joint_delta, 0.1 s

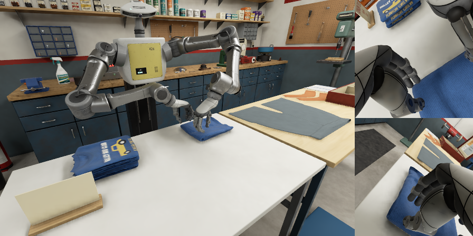R joints 49 39 -65 123 63 -50 -4, 482 45 65, 0 19 -98, 1 98 19, 28, tips 15 29 134, 24 73 135, 6 73 136, -12 74 131. L joints 93 44 -119 82 -32 33 107, 623 71 71, 0 15 -99, 0 99 15, 28, tips 15 -29 134, 25 -73 135, 7 -73 135, -11 -74 132. Torso joints 718. Base. Camera 1194 -411 450, -79 46 -41, 51 86 -3

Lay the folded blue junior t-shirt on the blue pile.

R491499496501489504497501t500500500i500500500m500500500r500500500 L493477503488504489505501t500500500i500500500m500500500r500500500 B500500500
